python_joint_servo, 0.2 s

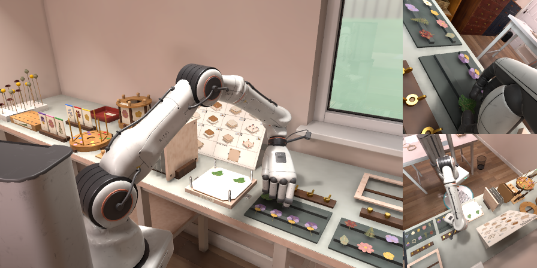R joints 32 50 73 -58 106 112, 490 -395 12, -3 0 -100, -98 -19 3, 15, tips 24 40 154, 25 91 156, 9 62 101, -14 57 90, -30 56 81. Torso joints 477. Base. Camera -460 -382 664, 88 25 -39, 27 -96 -2
arm.servo_j([0.554, 0.878, 1.276, -1.017, 1.844, 1.950])
arm.gripper.move(0.015)
arm.move_thumb(0.024, 0.040, 0.154)
arm.move_index(0.025, 0.091, 0.156)
arm.move_middle(0.009, 0.062, 0.101)
arm.move_ring(-0.014, 0.057, 0.090)
arm.move_little(-0.030, 0.056, 0.081)
torso.move(0.477)
base.move(0.000, 0.000, 0.000)

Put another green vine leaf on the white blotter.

arm.servo_j([0.554, 0.873, 1.276, -1.020, 1.850, 1.945])
arm.gripper.move(0.013)
arm.move_thumb(0.024, 0.041, 0.154)
arm.move_index(0.025, 0.090, 0.156)
arm.move_middle(0.009, 0.062, 0.103)
arm.move_ring(-0.015, 0.057, 0.092)
arm.move_little(-0.030, 0.056, 0.082)
